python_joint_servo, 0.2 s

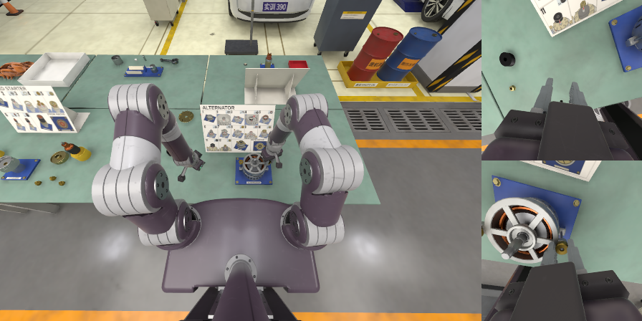R joints -6 32 48 85 0 15 -18, 416 -153 124, 1 0 -100, 40 -92 0, 24. L joints 5 14 50 115 1 -21 -40, 379 217 186, 37 4 -93, -52 -82 -24, 35. Torso joints 850. Base. Head 0 62. Camera 8 0 907, 47 0 -88, 0 -100 0
right.servo_j([-0.102, 0.565, 0.832, 1.476, -0.006, 0.254, -0.306])
right.gripper.move(0.024)
left.servo_j([0.086, 0.248, 0.874, 2.010, 0.014, -0.372, -0.700])
left.gripper.move(0.035)
torso.move(0.850)
base.move(0.000, 0.000, 0.000)
head.move(0.001, 1.081)

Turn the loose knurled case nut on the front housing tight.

right.servo_j([-0.100, 0.561, 0.833, 1.486, 0.009, 0.248, 0.096])
right.gripper.move(0.000)
left.servo_j([0.086, 0.247, 0.875, 2.011, 0.013, -0.374, -0.700])
head.move(0.000, 1.081)
